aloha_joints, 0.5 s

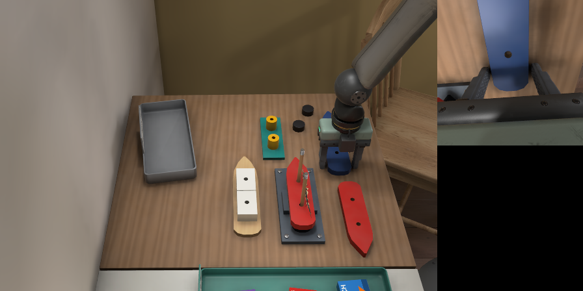R joints 24 35 18 117 -20 31 -83, 484 -73 12, 0 0 -100, -100 -1 0, 66. Torso joints 467. Base. Camera 743 828 929, 2 -72 -69, -100 -1 -2
[0.420, 0.612, 0.308, 2.047, -0.347, 0.533, -1.441, 0.60, 0.467, 0.000, 0.000, 0.000]

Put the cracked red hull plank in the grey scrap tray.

[0.459, 0.469, 0.390, 2.009, -0.264, 0.712, -1.484, 0.60, 0.467, 0.000, 0.000, 0.000]
